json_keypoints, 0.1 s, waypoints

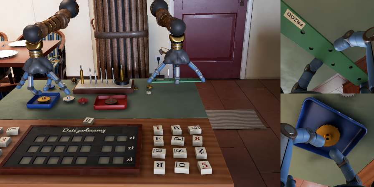R 644 -362 813, 0 1 -100, 92 -39 0, 21, tips 0 -20 163, 146 0 158, 0 20 163, -143 0 160. L 544 296 804, 0 0 -100, -100 8 0, 35, tips 0 30 163, 139 0 164, 0 -25 163, -137 0 164. Base. Camera 2003 87 1337, -93 1 -37, 3 100 -3
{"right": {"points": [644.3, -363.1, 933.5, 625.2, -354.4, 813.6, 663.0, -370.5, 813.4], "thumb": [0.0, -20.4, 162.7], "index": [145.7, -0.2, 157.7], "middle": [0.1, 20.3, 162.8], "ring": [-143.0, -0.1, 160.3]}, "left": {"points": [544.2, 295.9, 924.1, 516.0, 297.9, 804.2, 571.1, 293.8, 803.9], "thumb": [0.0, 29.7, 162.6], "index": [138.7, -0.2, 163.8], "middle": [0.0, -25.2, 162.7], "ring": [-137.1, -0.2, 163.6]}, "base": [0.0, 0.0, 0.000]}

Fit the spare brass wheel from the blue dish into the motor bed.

{"right": {"points": [645.1, -362.8, 909.0, 626.2, -354.1, 789.1, 663.7, -370.9, 789.0], "thumb": [0.0, -20.3, 162.7], "index": [145.6, -0.2, 157.7], "ring": [-147.0, -0.1, 156.3]}, "left": {"points": [544.3, 295.7, 924.8, 523.0, 297.1, 804.9, 564.0, 293.9, 804.6], "thumb": [0.0, 14.6, 152.6], "index": [130.8, -0.3, 169.6], "middle": [0.6, -0.2, 143.7], "ring": [-129.8, 0.0, 168.8]}, "base": [0.3, 0.2, 0.000]}
